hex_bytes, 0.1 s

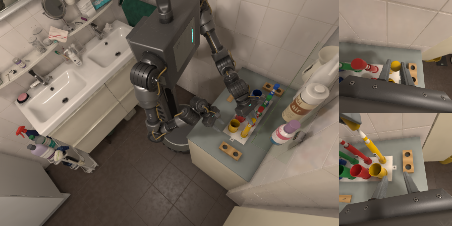R 147 936 385, 56 77 -32, -49 0 -87, 42. L 305 865 376, 42 77 -47, -74 0 -67, 25. Base. Camera 1093, -14 88 46, 99 16 0

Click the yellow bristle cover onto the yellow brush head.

8008008008008008009E28068037FB800800800DD6800800800
